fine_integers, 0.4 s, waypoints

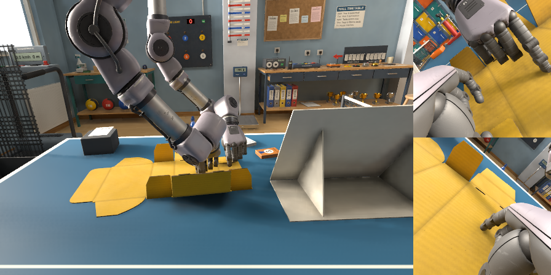R 86 -64 13, 0 1 -100, 14 99 1, 71, tips 15 -12 123, 26 105 125, 5 43 74, -11 40 66, -27 38 59. L 200 -4 12, -2 -17 -99, 14 98 -17, 26, tips 16 -18 107, 23 -75 110, 5 -43 74, -11 -40 66, -27 -38 59. Base. Camera -50 -731 401, 21 91 -35, 97 -24 -4
8644,-6380,1276,-2200,-31296,-133,7091,1526,-1196,12304,2584,10460,12454,500,4331,7449,-1132,4028,6620,-2707,3770,5919,20012,-440,1247,-2142,-31167,2634,2572,1613,-1839,10701,2346,-7483,10953,500,-4338,7440,-1133,-4032,6598,-2705,-3760,5903,0,0,0

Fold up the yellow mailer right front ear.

8569,-6537,331,-2207,-31361,21,5582,1624,213,12671,2498,9094,12796,500,4370,7359,-1132,4017,6547,-2715,3711,5949,19961,-88,6773,-2149,-31150,2724,2627,1622,-1754,10837,2308,-7461,10957,500,-4335,7375,-1124,-4039,6598,-2703,-3761,5895,-3,-4,-1
